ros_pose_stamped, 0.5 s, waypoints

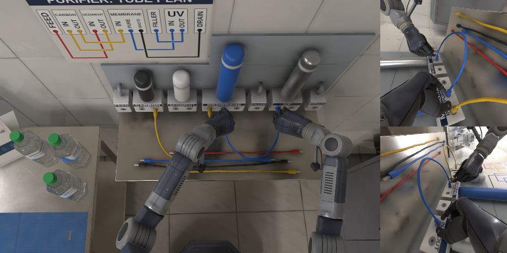R 660 -215 122, 71 -7 -70, 10 99 0, 8, tips 17 30 124, 16 64 125, 7 43 68, -10 41 59, -22 40 54. L 655 8 123, 70 8 -71, -12 99 0, 11, tips 16 -28 125, 15 -66 126, 7 -43 71, -10 -41 63, -21 -39 57. Base. Camera 253 106 1212, 32 0 -95, 0 -100 0
right_pose: {position: {x: 0.6595, y: -0.2151, z: 0.1222}, orientation: {x: 0.047, y: 0.920, z: -0.019, w: 0.388}}
right_gripper: {position: 0.0084}
right_thumb: {thumb_x: 0.0166, thumb_y: 0.0299, thumb_z: 0.1241}
right_index: {index_x: 0.0159, index_y: 0.0638, index_z: 0.1254}
right_middle: {middle_x: 0.0067, middle_y: 0.0430, middle_z: 0.0681}
right_ring: {ring_x: -0.0097, ring_y: 0.0412, ring_z: 0.0593}
right_little: {little_x: -0.0219, little_y: 0.0404, little_z: 0.0535}
left_pose: {position: {x: 0.6550, y: 0.0077, z: 0.1225}, orientation: {x: -0.054, y: 0.922, z: 0.022, w: 0.383}}
left_gripper: {position: 0.0112}
left_thumb: {thumb_x: 0.0155, thumb_y: -0.0284, thumb_z: 0.1247}
left_index: {index_x: 0.0151, index_y: -0.0658, index_z: 0.1259}
left_middle: {middle_x: 0.0068, middle_y: -0.0434, middle_z: 0.0708}
left_ring: {ring_x: -0.0097, ring_y: -0.0408, ring_z: 0.0629}
left_little: {little_x: -0.0213, little_y: -0.0394, little_z: 0.0567}
base: {forward: 0.0000, left: 0.0000, turn_left: 0.000}

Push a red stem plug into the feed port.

right_pose: {position: {x: 0.5914, y: -0.2418, z: 0.1265}, orientation: {x: 0.221, y: 0.892, z: -0.088, w: 0.383}}
right_gripper: {position: 0.0097}
right_thumb: {thumb_x: 0.0154, thumb_y: 0.0293, thumb_z: 0.1241}
right_index: {index_x: 0.0158, index_y: 0.0638, index_z: 0.1254}
right_middle: {middle_x: 0.0066, middle_y: 0.0433, middle_z: 0.0743}
right_ring: {ring_x: -0.0096, ring_y: 0.0410, ring_z: 0.0653}
right_little: {little_x: -0.0214, little_y: 0.0395, little_z: 0.0580}
left_pose: {position: {x: 0.5828, y: 0.0696, z: 0.1272}, orientation: {x: -0.229, y: 0.892, z: 0.091, w: 0.380}}
left_gripper: {position: 0.0109}
left_thumb: {thumb_x: 0.0160, thumb_y: -0.0278, thumb_z: 0.1239}
left_index: {index_x: 0.0156, index_y: -0.0657, index_z: 0.1256}
left_middle: {middle_x: 0.0064, middle_y: -0.0437, middle_z: 0.0732}
left_ring: {ring_x: -0.0097, ring_y: -0.0409, ring_z: 0.0648}
left_little: {little_x: -0.0214, little_y: -0.0395, little_z: 0.0586}
base: {forward: -0.0001, left: 0.0000, turn_left: 0.000}
